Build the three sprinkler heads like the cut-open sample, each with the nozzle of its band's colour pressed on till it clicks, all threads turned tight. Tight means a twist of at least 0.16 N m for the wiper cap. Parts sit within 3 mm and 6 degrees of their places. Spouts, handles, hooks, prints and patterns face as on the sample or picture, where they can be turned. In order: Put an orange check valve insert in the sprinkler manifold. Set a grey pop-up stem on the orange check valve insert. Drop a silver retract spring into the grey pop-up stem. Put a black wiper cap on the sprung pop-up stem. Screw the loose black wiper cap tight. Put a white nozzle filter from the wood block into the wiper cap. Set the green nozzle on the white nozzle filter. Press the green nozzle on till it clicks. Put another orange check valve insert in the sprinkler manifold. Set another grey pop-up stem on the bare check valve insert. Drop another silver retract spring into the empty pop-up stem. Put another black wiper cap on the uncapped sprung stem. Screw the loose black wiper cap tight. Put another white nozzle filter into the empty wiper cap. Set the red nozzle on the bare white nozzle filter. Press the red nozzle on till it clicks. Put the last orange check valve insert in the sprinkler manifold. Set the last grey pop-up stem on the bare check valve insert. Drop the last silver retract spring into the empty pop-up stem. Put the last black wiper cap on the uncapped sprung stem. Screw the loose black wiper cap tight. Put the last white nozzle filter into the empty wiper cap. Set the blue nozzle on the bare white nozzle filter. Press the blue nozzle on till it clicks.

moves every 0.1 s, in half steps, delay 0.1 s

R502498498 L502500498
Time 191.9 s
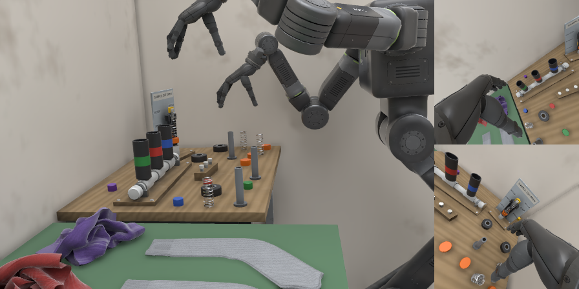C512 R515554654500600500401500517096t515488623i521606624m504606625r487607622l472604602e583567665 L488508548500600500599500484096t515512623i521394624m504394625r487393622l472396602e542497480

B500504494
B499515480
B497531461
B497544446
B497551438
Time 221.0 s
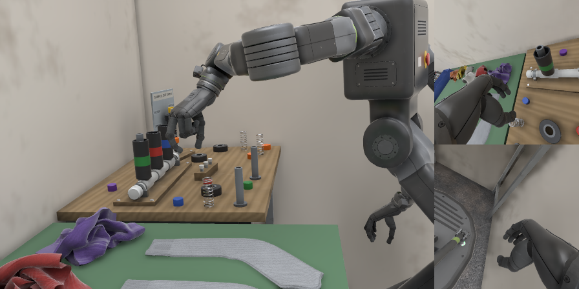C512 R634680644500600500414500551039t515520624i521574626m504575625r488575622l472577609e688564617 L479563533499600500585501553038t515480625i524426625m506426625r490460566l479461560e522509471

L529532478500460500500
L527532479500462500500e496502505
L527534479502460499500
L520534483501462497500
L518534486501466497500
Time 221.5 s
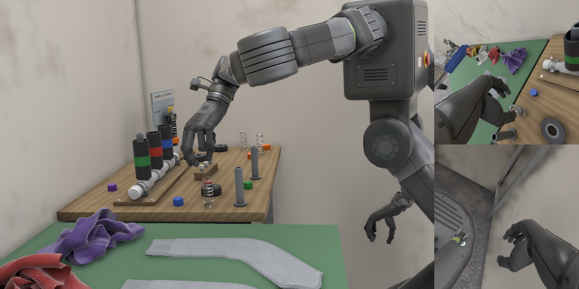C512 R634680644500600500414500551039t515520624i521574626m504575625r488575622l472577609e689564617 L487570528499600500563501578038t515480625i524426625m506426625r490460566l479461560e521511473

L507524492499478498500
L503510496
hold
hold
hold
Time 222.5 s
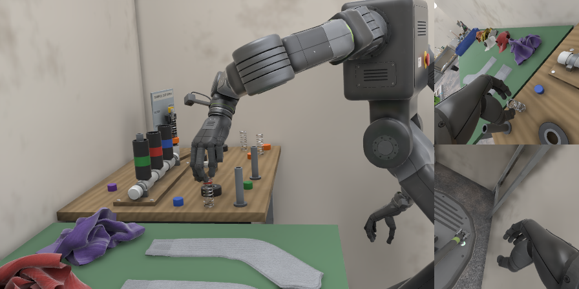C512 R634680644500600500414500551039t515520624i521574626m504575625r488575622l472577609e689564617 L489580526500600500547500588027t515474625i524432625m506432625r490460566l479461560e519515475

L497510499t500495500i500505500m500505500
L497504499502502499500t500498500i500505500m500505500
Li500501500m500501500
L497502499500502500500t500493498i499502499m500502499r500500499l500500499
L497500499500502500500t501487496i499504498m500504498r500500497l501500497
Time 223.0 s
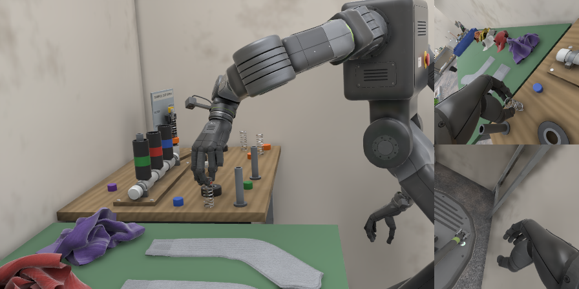C512 R634680644500600500414500551039t515520624i521574626m504575625r488575622l472577609e689564617 L489581526500600500548500587020t515472625i524436626m506437626r490460566l479461560e519515475

L497490499t501485495i499506498m500506497
L496476500500502500500t501487496i499507498r500500497l501499497
L486458507500512500500m499507497r500500497l501500497
L473444517500522500500r500500497
L458432527500532500500r500500497l500500498
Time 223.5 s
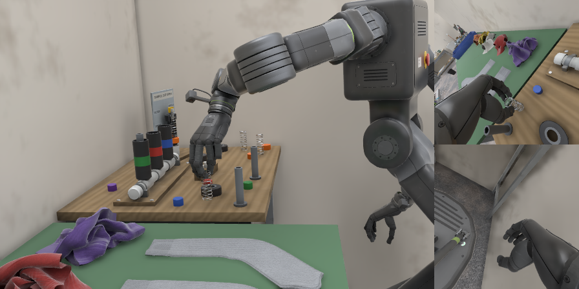C512 R634680644500600500414500551039t515520624i521574626m504575625r488575622l472577609e689564617 L488576527500600500553500585018t515469624i524436625m506436625r490460561l479460555e520514475

L448426534500538500500
L441426538500540500500r500499497l500500498
L437428540500542500500
L435430544500542500500l500499498
L435430544500542500500
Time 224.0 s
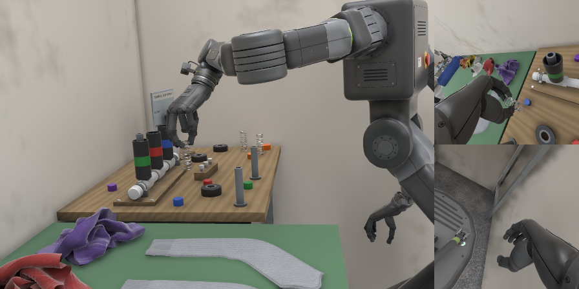C512 R634680644500600500414500551039t515520624i521574626m504575625r488575622l472577609e689564617 L475558536500600500577500563018t515469624i524436625m506437625r491460558l479460553e517511476

L435432544500540500500i499508498r499499499e483482518
L431434545501540502500
L429436546501542502500t500488497r499499499l500499499
L429442546501542502500
L428448547500540500500
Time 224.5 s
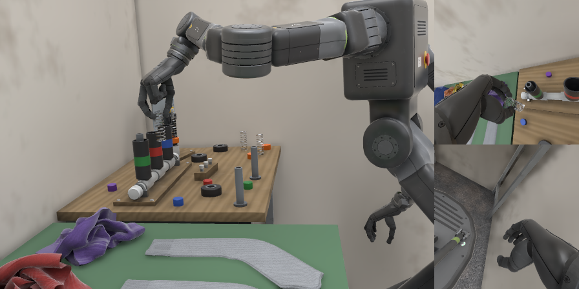C512 R634680644500600500414500551039t515520624i521574626m504575625r488575622l472577609e688564617 L459542547500600500594500533018t515470624i524436625m506437625r490458556l478459551e512508483

L429460546500536500500t501487496i499506498m500506498r500498499
L441486538501532502500
L460512523501524502500
L480518509
L492510502500504500500
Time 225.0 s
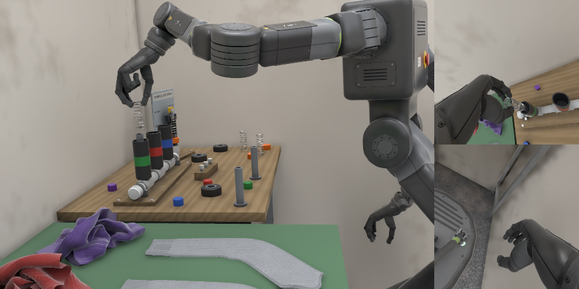C512 R634680644500600500414500551039t515520624i521574626m504575625r488575622l472577609e688564617 L446537556500600500600500507018t515469624i524436625m506437625r490457556l478458551e507507490

hold
hold
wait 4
L497504499
hold
L496502500
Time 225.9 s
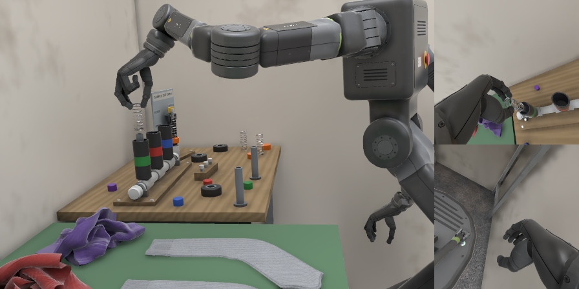C512 R634680644500600500414500551039t515520624i521574626m504575625r488575622l472577609e689564617 L446537556500600500600500507018t515469624i524436625m506437625r490457556l478458551e507508490

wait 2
L498506501
L500512500498500501500
L500520500
L497526499
L497540499t502487497i498507498e506504490
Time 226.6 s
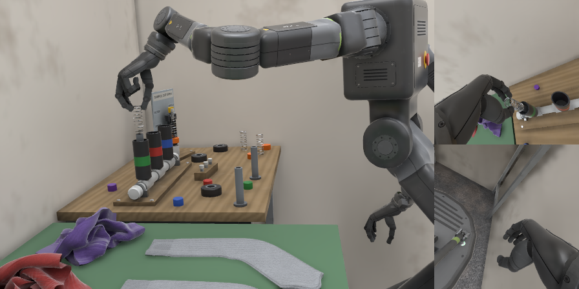C512 R634680644500600500414500551039t515520624i521574626m504575625r488575622l472577609e689564617 L446539556499600499600501507018t515469624i524436625m506437625r490457556l478458551e507508490

L497554499e509508486
L497564499e508512489
L496570500
L496560500
L496546500
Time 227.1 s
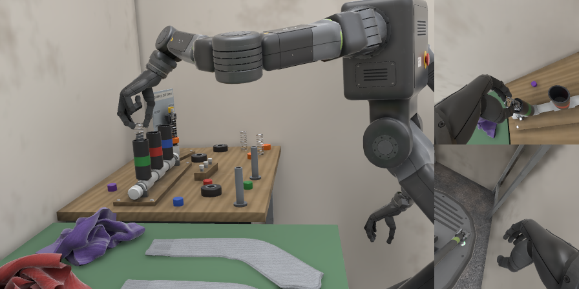C512 R634680644500600500414500551039t515520624i521574626m504575625r488575622l472577609e688564617 L446552556500600499600500507018t515470625i523436625m506437625r490457556l478458551e508511489

L497526499
hold
hold
hold
L497502499500502500500t501490497i500505498m500504498
Lt500497499i500502499m500501499
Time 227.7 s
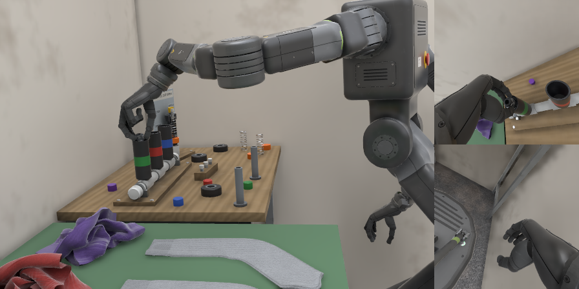C512 R634680644500600500414500551039t515520624i521574626m504575625r488575622l472577609e688564617 L446558556499600499600501507018t515470625i523436625m506437625r490457556l478458551e509513489

L497500499500504500500t500501500i500499500m500499500
Lt500501500i499499500m500499500
Lt500501500i499498500m500498500
L496496500500498500500t500502500i500497500m500497500
L496488500t500506500i500494500m500494500r500501501l500501501
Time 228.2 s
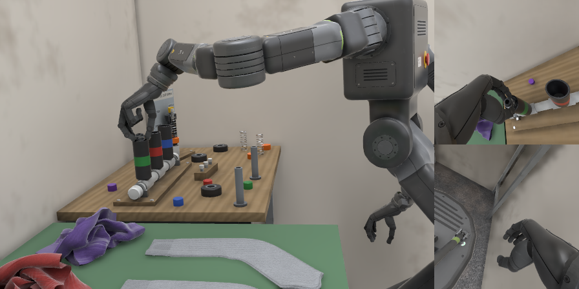C512 R634680644500600500414500551039t515520624i521574626m504575625r488575622l472577609e688564617 L446558556499600499600501505022t515472625i523434625m506435625r490457556l478458551e509513488

L496480500500496500500t500511499i501489500m500490500r500501502
L497472499t500515499i500485500m500486500r500502506l501502505
L502466499t500516500i500483500m500483500r500501504l501501504
L520464496t500512500i500489500r500502506l501502504
L545468492500502500500r500501505l500500504
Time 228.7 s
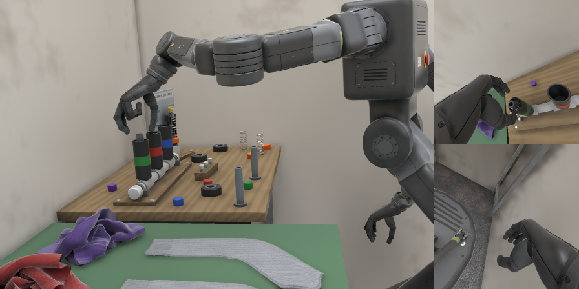C512 R634680644500600500414500551039t515520624i521574626m504575625r488575622l472577609e688564617 L447553556499600499600501507054t515487624i523417625m506419625r490459560l479460555e508512489

L577486487l500500504
L600506483502504499500l500500502
L611530482r500500501l501500501
L608546481501504497500
L598566484
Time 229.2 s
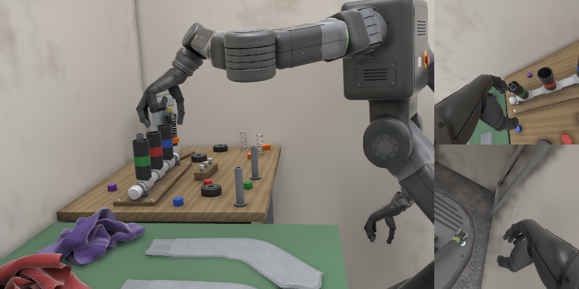C512 R634680644500600500414500551039t515520624i521574626m504575625r488575622l472577609e688564617 L466550553498600500600502505067t515494624i523412625m506412625r490460565l479461559e515510480

L586580486
L571596489501502497500
L556604491501504497500e517510484
L539608493e507514496
L525600496
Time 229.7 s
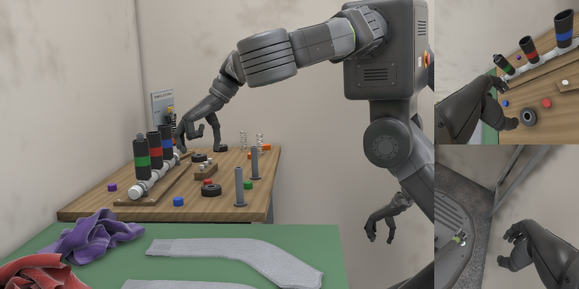C512 R634680644500600500414500551039t515520624i521574626m504575625r488575622l472577609e688564617 L486570550499600500600501503067t515494624i523412625m506412625r490460566l479461559e521512473

L512586498499502498500
L504564498
L499534498500502500500
hold
hold
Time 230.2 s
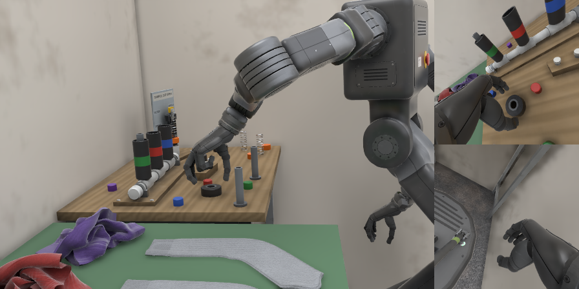C512 R634680644500600500414500551039t515520624i521574626m504575625r488575622l472577609e688564617 L490588550500600500600500501067t515494624i523412625m506412625r490460566l479461559e520517475

hold
hold
hold
L496500500
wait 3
L498514501502504499500t500494500i500506500m500505500
L496528502502506499500
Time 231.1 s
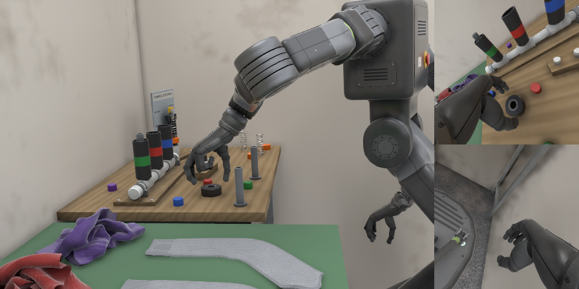C512 R634680644500600500414500551039t515520624i521574626m504575625r488575622l472577609e688564617 L490588550500600500600500501067t515494624i523412625m506412625r490460566l479461559e520517475

L497534499t500494500i500506500m500505500
L497530499500500500500t500495500i500505500m500505500
L497520499t500496500i500505500m500505500
L497510499500498500500t500496500i500505500m500505500
L497504499t500501500i500499500m500505500
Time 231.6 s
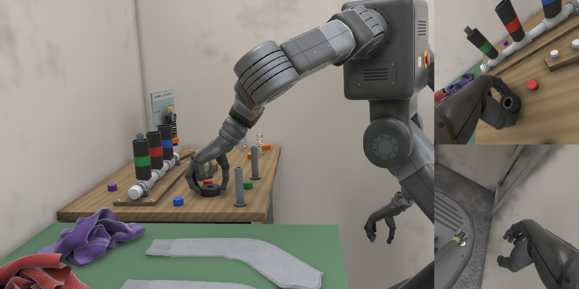C512 R634680644500600500414500551039t515520624i521574626m504575625r488575622l472577609e688564617 L490594550500600500600500499051t515486624i523421625m506420625r490460566l479461559e520519475

L497502499500498500500t500496500i500501500m500501500
L498502501500498500500t501488499i500504500m500503499r500500498l500500498
L497500499t501480497i499509499m500506498r500500497
L497490499499498498500t501481497m500508498l501500497
L495478498499496498500t501481497i499511499m500510498r500500497
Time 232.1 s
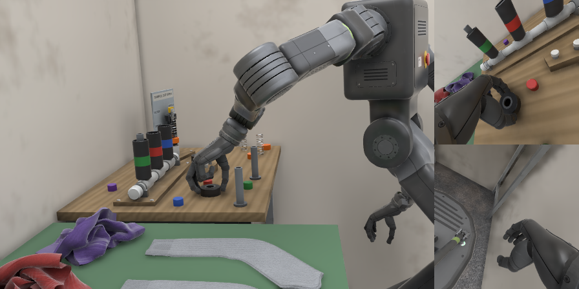C512 R634680644500600500414500551039t515520624i521574626m504575625r488575622l472577609e688564617 L490595550500600500600500500048t515484624i524422625m506422625r490460564l479461558e520519476

L488460502500488500500r500500497l501500498
L477450503500478500500l500500498
L464440505500468500500r500500497l500500498
L455438505500464500500
L451436506500462500500r500499497l500499498
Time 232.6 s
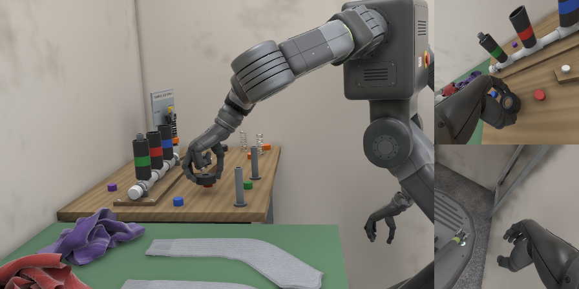C512 R634680644500600500414500551039t515520624i521574626m504575625r488575622l472577609e688564617 L486585550500600500599500513047t515485624i524422626m506422625r490460560l479461554e518518477

L447436507500462500500
L445438507499462498500e470492536
L443440508500462500500r499499499l500499499e470490541
L443440508500462500500e471492543
L443442508500462500500e471494544
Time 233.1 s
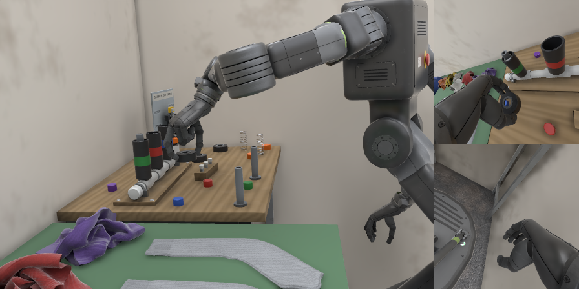C512 R634680644500600500414500551039t515520624i521574626m504575625r488575622l472577609e688564617 L474569552500600500590500544047t515485624i524422626m506422625r490459557l479460552e511517486

L440444507499462498500r500499499l500499499e470492550
L438444508500462500500e471486552
L437446509500462500500e471474552
L434450508500462500500e472464553
L432456509498462501500e472454558
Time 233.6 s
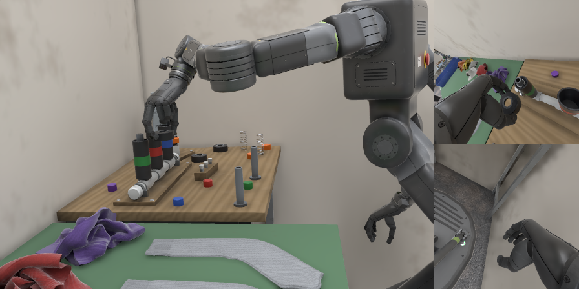C512 R634680644500600500414500551039t515520624i521574626m504575625r488575622l472577609e688564617 L460555554500600501571499571047t515485624i524422626m506422625r490458556l478458551e504514498

L432464509498462501500e476456558
L445488507500468500500e481466551
L461510503500476500500e489480535
L479518500500486500500e498490513
hold
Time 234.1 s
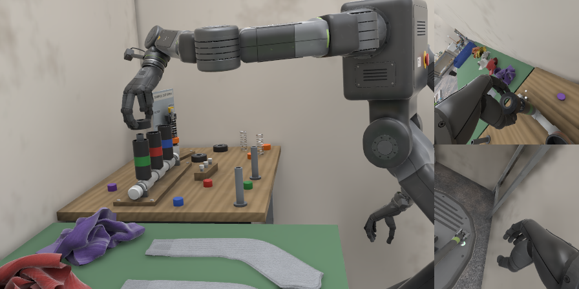C512 R634680644500600500414500551039t515520624i521574626m504575625r488575622l472577609e689564617 L447549556501600500548500588047t515485624i524422626m506422625r490458556l478458551e499506511

hold
hold
L496506500
L494512501e501496497
L496518500e498494501
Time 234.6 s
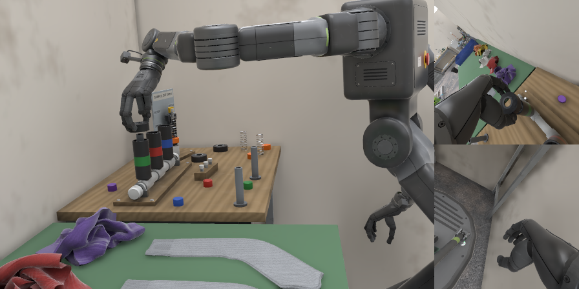C512 R634680644500600500414500551039t515520624i521574626m504575625r488575622l472577609e688564617 L446551556500600500546500589047t515485624i524422626m506422625r490458556l478458551e498505512

L498520501e502494495
L498524501e501502497
L497526499e501506497
L496528500
L497524499
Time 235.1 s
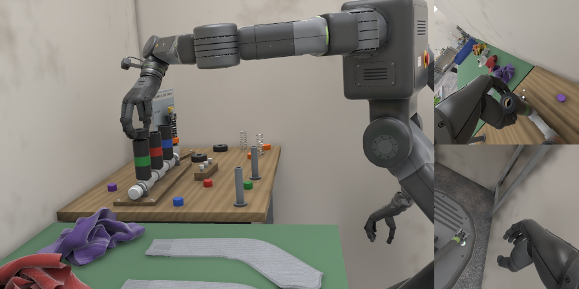C512 R634680644500600500414500551039t515520624i521574626m504575625r488575622l472577609e688564617 L446556556500600500546500589047t515485624i524422626m506422625r490458556l478458551e498505513

L497514499
hold
hold
L495504498500514500500t502478496i499511498r500499499
L495504498500534500500t502477496m500509498
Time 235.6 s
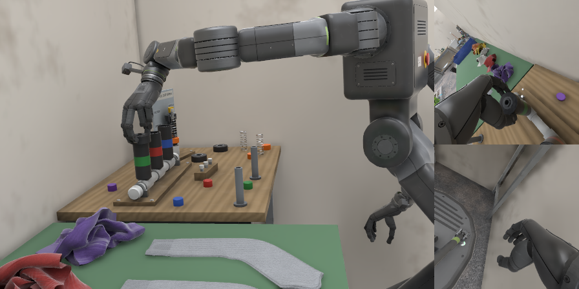C512 R634680644500600500414500551039t515520624i521574626m504575625r488575622l472577609e688564617 L446558556500600500546500589047t515485624i524423626m506423625r490458556l478458551e498506513

L495504498502566499500
L495504498502592499500
L495504498502606499500e535488407
L495504498500612500500
L496504500500612500500
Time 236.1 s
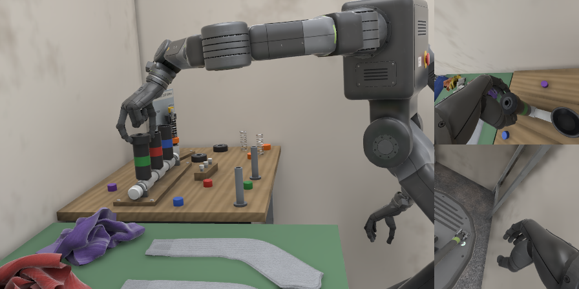C512 R634680644500600500414500551039t515520624i521574626m504575625r488575622l472577609e688564617 L446558556501600500590499543047t515486624i524424625m506424625r490457556l478458551e503505499

L496504500501610502500
L496502500503606501500
L496502500503604501500e533490451
L496502500502598499500
L495502498503592501500
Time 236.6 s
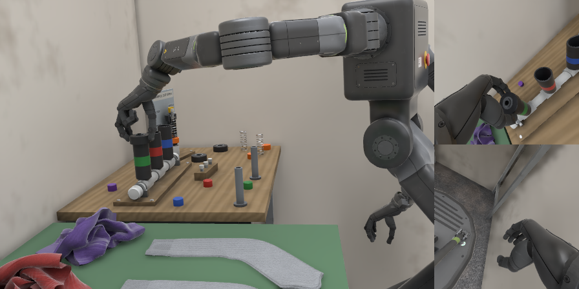C512 R634680644500600500414500551039t515520624i521574626m504575625r488575622l472577609e689564617 L446559556501600500590499456047t516485624i524424625m506424625r490457556l478458551e512505483

L496502500503588501500
L495502498503584501500
L496502500500584500500
L496502500500592500500t499477495
L496502500500602500500
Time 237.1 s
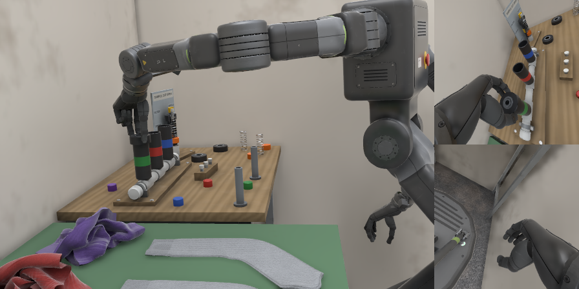C512 R634680644500600500414500551039t515520624i521574626m504575625r488575622l472577609e689564617 L446559556501600499539499408047t517485625i524423625m506424625r490457556l478458551e511506484

L496502500503608501500
L496502500502610499500
L497502499502586499500e463500588
L496500502502546499500
L497500499500514500500
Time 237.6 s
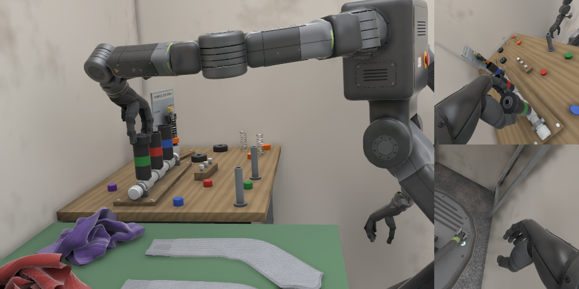C512 R634680644500600500414500551039t515520624i521574626m504575625r488575622l472577609e689564617 L446559556501600501461501408047t516484624i524422625m506423625r490457556l478458551e501509503

hold
hold
L496502500499498498500t499485498i499508499m500507499
L496502500499496498500t500496500i500502500m500502500
L496502500500494500500t500501500i500499500m500499500
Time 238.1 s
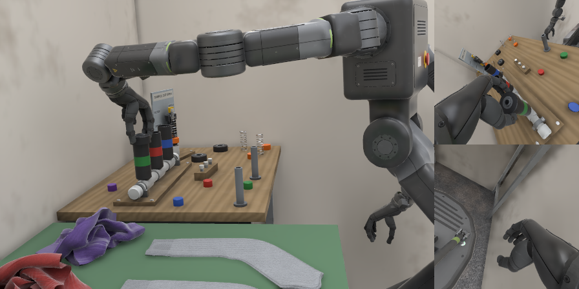C512 R634680644500600500414500551039t515520624i521574626m504575625r488575622l472577609e688564617 L446559556501600500459501409047t515485624i524422625m506422625r490457556l478458551e501509505

L496502500500490500500t501501500i500498500m500499500
L496502500500480500500t500501500i500498500m500498500
L496502500500462500500t500502500i500498500m500498500
L496502500498430501500t500504500i500496500m500496500r500501502l500501501
L496500497500402500500r500501504l501502503e549482400
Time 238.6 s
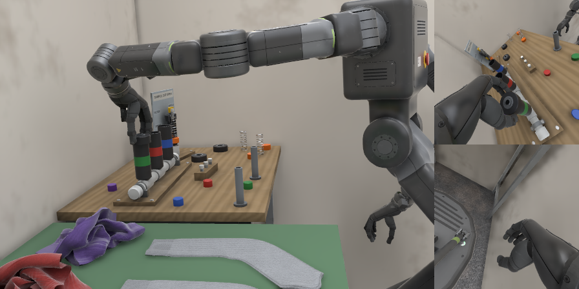C512 R634680644500600500414500551039t515520624i521574626m504575625r488575622l472577609e688564617 L446559557500600500477500403053t515488624i524419625m506420626r490457556l478458551e502509501

L497500499501394502500t500502500l501502506
L497500499503400501500r500501506l500500504
L496500502503410501500t500499500l500501503
L496502500502414499500r500500503l500500502
L497502499501414497500r500500502
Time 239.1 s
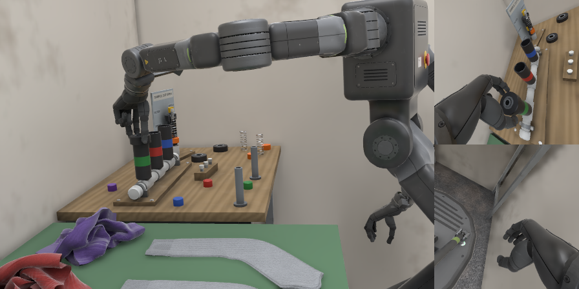C512 R634680644500600500414500551039t515520624i521574626m504575625r488575622l472577609e689564617 L446559556500600500556500417058t515490624i524417625m506417626r490459563l478460557e512505483

L497502499501412497500r500500502l500500502
L495500498500408500500
L495500498500404500500
L495502498500394500500r500501501l501500501
L495502498500384500500
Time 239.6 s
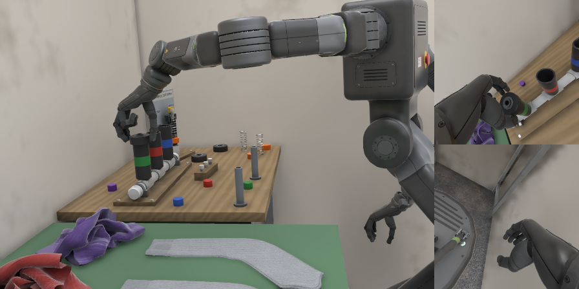C512 R634680644500600500414500551039t515520624i521574626m504575625r488575622l472577609e689564617 L446559556501600500598500478058t515490624i524417625m506417626r490459565l478461559e511504483

L496502500500378500500
L496500497499376498500e453502595
L499502498499374498500
L499502498497376499500
L500504500498378496500e471496604
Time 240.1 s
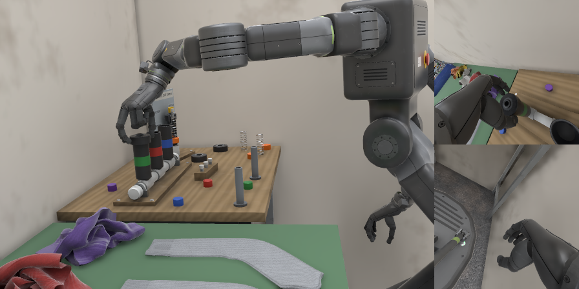C512 R634680644500600500414500551039t515520624i521574626m504575625r488575622l472577609e688564617 L445559556499600501570500571058t515490624i524417625m506417626r490460566l479461560e502506502

L499504498498382496500e476474601
L499500498499418498500
L497500499499460498500
hold
L497502499
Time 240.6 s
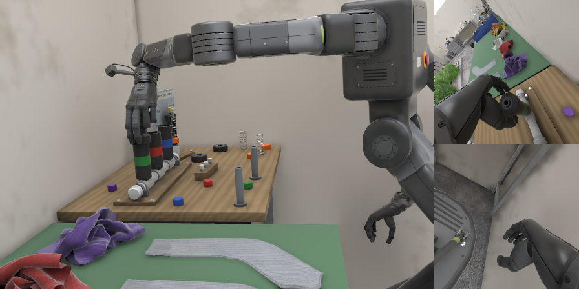C512 R634680644500600500414500551039t515520624i521574626m504575625r488575622l472577609e689564617 L446559556500600500510500600058t515490624i524417625m506417626r490460566l479461560e497504521

hold
hold
hold
hold
hold
L496502500500504500500t500495500i500505500m500505500e499488498
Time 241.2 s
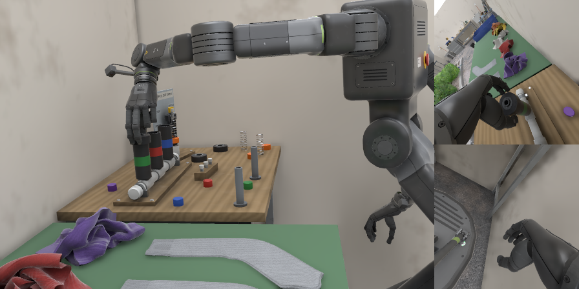C512 R634680644500600500414500551039t515520624i521574626m504575625r488575622l472577609e689564617 L446559556500600500510500599058t515490624i524417625m506417626r490460566l479461560e497504522

L496502500500506500500e502480492
L497502499500510500500t500495500i500505500m500505500e502480487
L497502499500518500500t500501500i500505500m500505500e502486483
L496502497500550500500i500505500m501500500
L496502500500584500500i500505500
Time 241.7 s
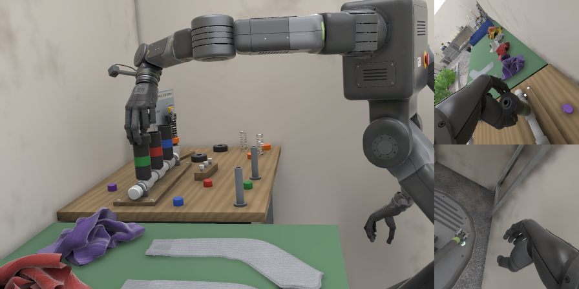C512 R634680644500600500414500551039t515520624i521574626m504575625r488575622l472577609e688564617 L446559556500600500520500598050t516488624i524423626m506422626r490460566l479461560e497501520

L496502500500606500500t500492499i499503499m500504498r500500499l500500499e523484406
L498502501500612500500t501482498i499506499m500509498r500500497l500500497
L497500499500612500500t501476496i499509498m499512497
L497502499500610500500i499510498r500500497l501500497
L496500500502612499500t500477496i499512498m500511497r500500497l501499498
